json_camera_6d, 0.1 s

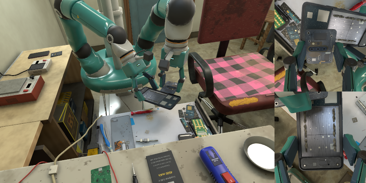R 43 5 624, 50 85 16, -63 48 -61, 75. L 114 -22 570, 2 80 60, -86 -29 41, 48. Camera 498, -9 -74 -66
{"right": {"position": [0.043, 0.005, 0.624], "rotation": [0.595, -0.203, -0.778, -0.631, 0.481, -0.608], "gripper": 0.075}, "left": {"position": [0.114, -0.022, 0.570], "rotation": [-0.502, 0.529, -0.684, -0.864, -0.293, 0.408], "gripper": 0.048}}

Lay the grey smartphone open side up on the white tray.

{"right": {"position": [0.052, 0.044, 0.600], "rotation": [0.570, -0.163, -0.805, -0.653, 0.505, -0.564], "gripper": 0.064}, "left": {"position": [0.128, -0.021, 0.572], "rotation": [-0.357, 0.593, -0.722, -0.933, -0.180, 0.313], "gripper": 0.045}}
